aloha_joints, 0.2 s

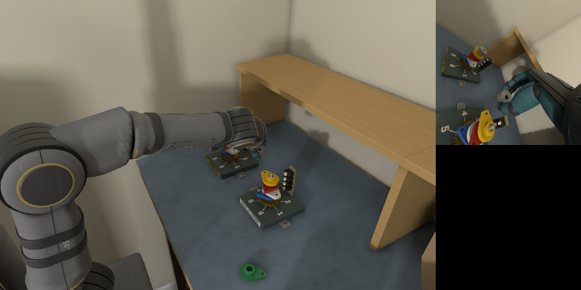R joints 16 0 27 108 49 31 -73, 510 164 164, 31 9 -95, 64 71 28, 23, tips 13 20 104, 20 55 105, 5 56 105. Torso joints 455. Base. Camera 166 -340 584, 35 76 -55, 89 -44 -4
[0.286, -0.004, 0.465, 1.891, 0.854, 0.533, -1.278, 0.28, 0.013, 0.020, 0.104, 0.020, 0.055, 0.105, 0.005, 0.056, 0.105, 0.455, 0.000, 0.000, 0.000]

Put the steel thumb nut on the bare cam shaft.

[0.315, 0.136, 0.426, 1.729, 0.808, 0.826, -1.597, 0.10, 0.013, 0.030, 0.102, 0.019, 0.051, 0.104, 0.005, 0.051, 0.103, 0.455, 0.000, 0.000, 0.000]
